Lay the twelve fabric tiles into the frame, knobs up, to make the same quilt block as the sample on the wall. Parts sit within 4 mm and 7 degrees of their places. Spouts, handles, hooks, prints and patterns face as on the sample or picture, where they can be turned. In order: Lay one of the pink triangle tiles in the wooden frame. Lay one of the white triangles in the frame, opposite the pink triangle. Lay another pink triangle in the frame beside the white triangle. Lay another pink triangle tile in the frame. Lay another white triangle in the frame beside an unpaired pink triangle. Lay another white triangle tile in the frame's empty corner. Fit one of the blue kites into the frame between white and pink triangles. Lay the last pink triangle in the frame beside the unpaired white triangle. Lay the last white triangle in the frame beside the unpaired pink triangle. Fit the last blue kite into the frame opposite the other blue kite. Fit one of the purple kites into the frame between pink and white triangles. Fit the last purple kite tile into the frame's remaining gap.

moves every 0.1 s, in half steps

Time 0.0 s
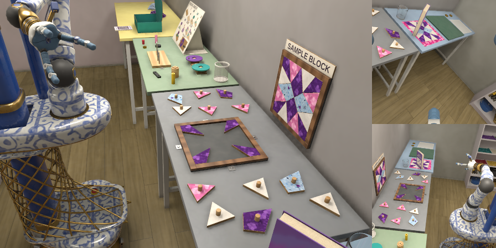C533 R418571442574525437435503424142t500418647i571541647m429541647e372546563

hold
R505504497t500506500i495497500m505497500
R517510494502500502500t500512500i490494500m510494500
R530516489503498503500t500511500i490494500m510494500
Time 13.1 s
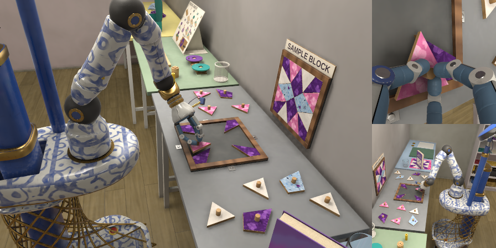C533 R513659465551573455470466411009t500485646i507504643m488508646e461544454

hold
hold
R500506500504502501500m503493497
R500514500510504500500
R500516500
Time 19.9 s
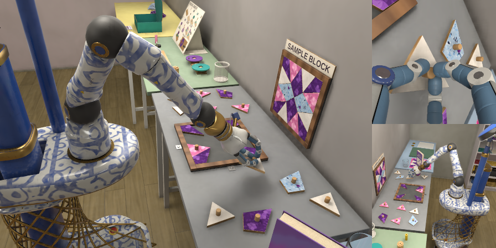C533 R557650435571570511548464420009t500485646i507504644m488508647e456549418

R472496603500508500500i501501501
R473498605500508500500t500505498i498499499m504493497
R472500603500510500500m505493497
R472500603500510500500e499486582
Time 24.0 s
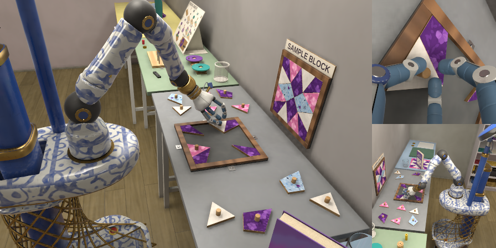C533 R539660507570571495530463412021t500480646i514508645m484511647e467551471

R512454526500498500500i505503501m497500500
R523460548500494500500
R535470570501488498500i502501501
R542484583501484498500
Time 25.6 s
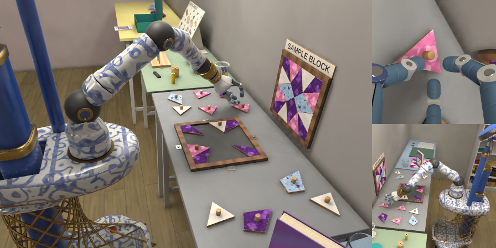C533 R563658547571569512549464420026t500479646i518510647m481510647e480568483

R511512502
R524522507
R531526509
R528524508
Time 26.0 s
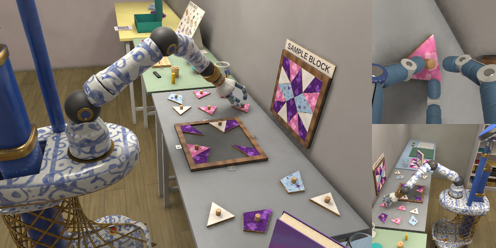C533 R568663548571569512549464420026t500479646i518510647m481510647e483573485

R522520505
R517514504
R509506502
hold
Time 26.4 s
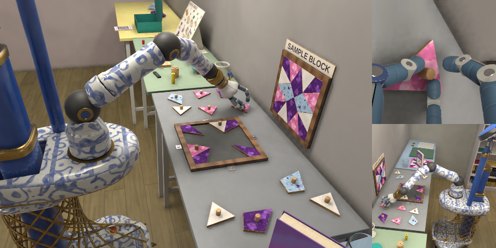C533 R571665549571569512549464420026t500479646i518510647m481510647e485578486

hold
Rt500502500i497498500m503499500
Rt500504500i495497500m505498500
Rt500504500m505497500
Rt500504500i496498500m504497500
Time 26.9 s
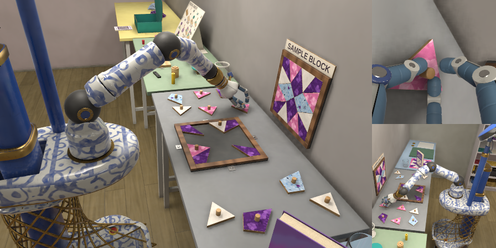C533 R571665549571569512549464420017t500483646i514508647m486508647e485578486

Rt500501500i498499499m502499499
Rt500504498i494496497m506496497
R500498500t500505498i493496496m507496496
R500488500i495497498m505496497
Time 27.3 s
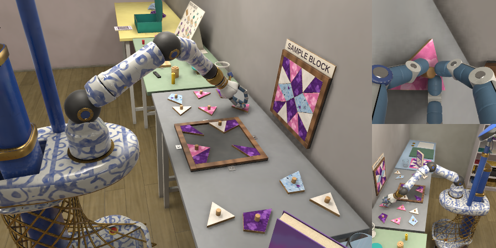C533 R571665549571569512549464421010t500484646i507504644m489508646e485578486

R500472498m504496498
R495456489500498500500m503495498
R493448477500494502500
R487448452500486500500
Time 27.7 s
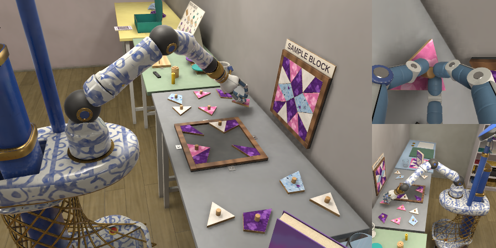C533 R570655545570569515552464422009t500484646i507504644m488508646e483571482

R481456424500478500500t500505498i498499499m505494497
R476472407500472500500
R474490397500468500500e473446412
R471500392499466502500m504494498e480462398
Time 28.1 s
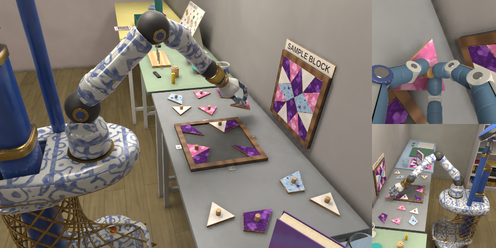C533 R564650525566569530567464435008t500485646i506503644m489508646e477557465

R469504394499466502500
R471508400499468502500
R475510407500472502500
R478516421500480500500
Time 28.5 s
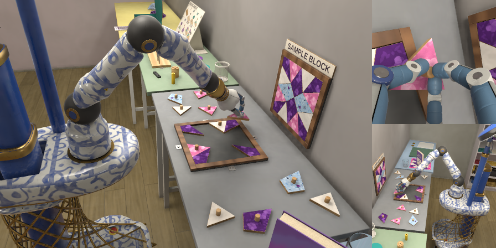C533 R557651504558569543580464451008t500485646i505503643m488508647e474555440

R483524436500488500500
R488530458
R494532473i501500500m504493497
R497528486
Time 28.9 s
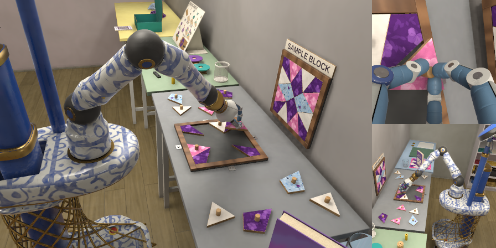C533 R555658496556569545581464454008t500485646i506503643m488507647e475560425

R499518496i499500500
R500510500
hold
hold
hold
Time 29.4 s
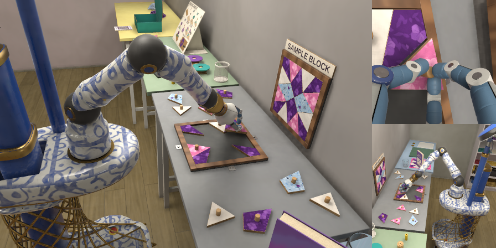C533 R555660496556569545581464454008t500484646i505503643m488507647e477563424

R499502496502500501500
R501506494505502503500
R501510496
R500512500
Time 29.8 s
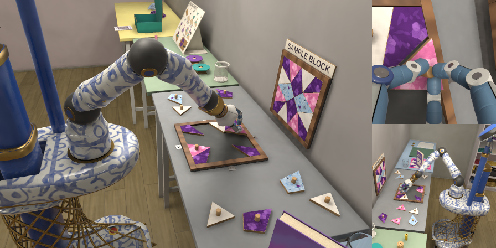C533 R555661495555569546581466453008t500484646i505503643m488507647e478564422

R500510500
R500508502
R501506506
R502504508
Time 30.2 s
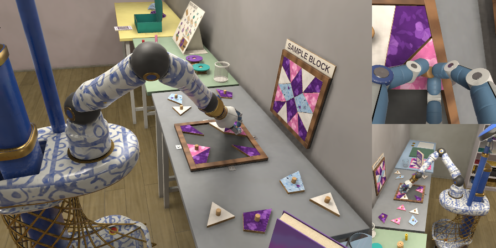C533 R555663496556569546581466453008t500484646i505503643m488507647e479566421

hold
hold
R500500502t500504498m503495498
R500502502t500501499m501498499
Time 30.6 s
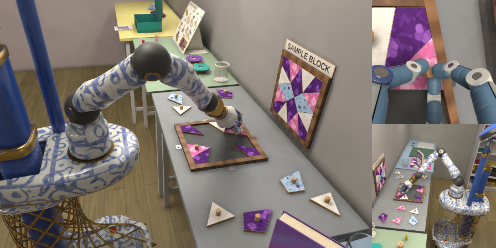C533 R555663497556569546581466453008t500484646i505503643m488507647e479566422

Rt500499500i501500500m499500500
R502498500t500499500i502501500m499501500
R500488502t500498500m498501500
R499474504t500498500i503502500m498501500
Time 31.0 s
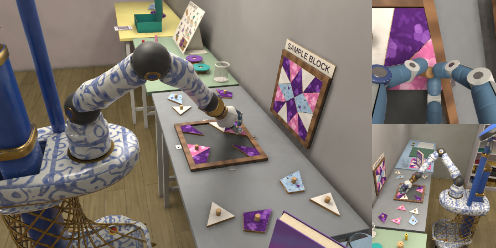C533 R555662497556569546581466453012t500482646i506504643m486508647e479566422

R493460514t500495500i507504501m495503500
R487454525500496500500t500497500i509505502m496502500
R477460551500490500500i508505502
R466472574500484500500i506503502
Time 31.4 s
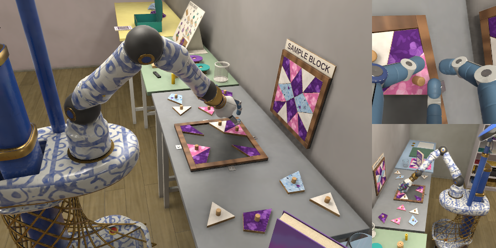C533 R552654503554569548583466456023t500479646i515508645m482511647e474558429

R461486587500476500500
R458496592500468500500i502501501
R457500596500464500500
R457500596500464500500
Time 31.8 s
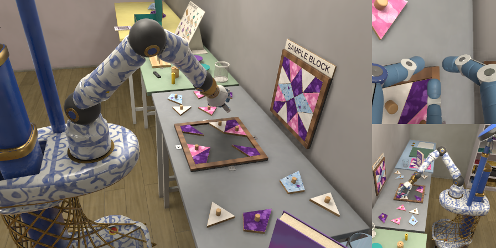C533 R543652524542569559591466475026t500479646i518510646m482511647e476557438

R457498596500464500500
R456500594500464500500
R456500594500464498500
R458498594500466498500
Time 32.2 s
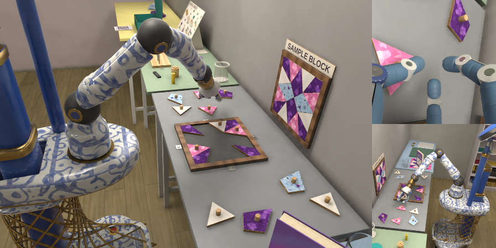C533 R532652545525569568594465501026t500479646i518510646m482511647e480559450

R459498589500468500500
R460500585500470500500
R468504575500478500500
R474510566500486500500
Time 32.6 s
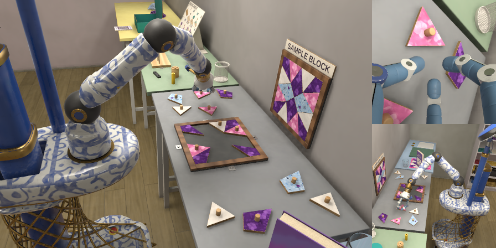C533 R524652564510570571591465522026t500479646i518510646m482511647e482562463

R481516552500492500500
R490520537502496500500
R497520523
R501516514
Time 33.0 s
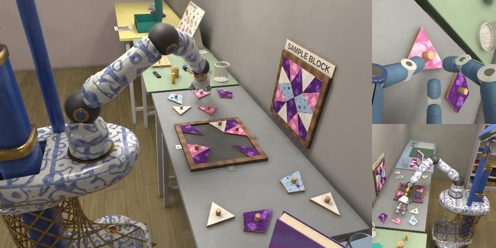C533 R521657573507569572590465526026t500479646i518510646m482511647e484567469

R499510506
hold
hold
hold
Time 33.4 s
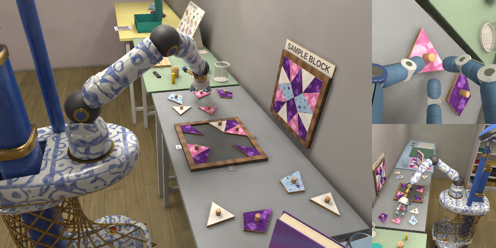C533 R521658574507569572590465525026t500479646i518510646m482511647e485568470

R503510512
R503520524
R502524528
R502522526
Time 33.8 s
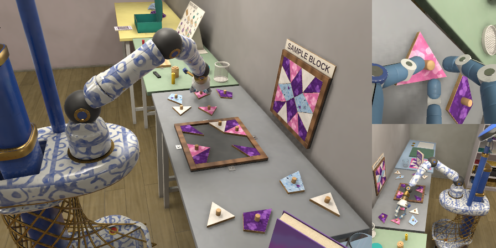C533 R521662579506569572590465526026t500479646i518510646m482511647e486571474

R501518520
R502514516
hold
R500502502
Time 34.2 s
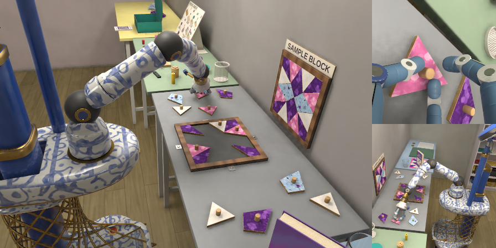C533 R522665582507569572590465525026t500479646i518510646m482511647e487574477

Rt500502500i498499500m503498499
Rt500504500i496498500m505497499
Rt500504500m505497500
Rt500504500i496498500m504498500
Rt500501500i499500500m500499500
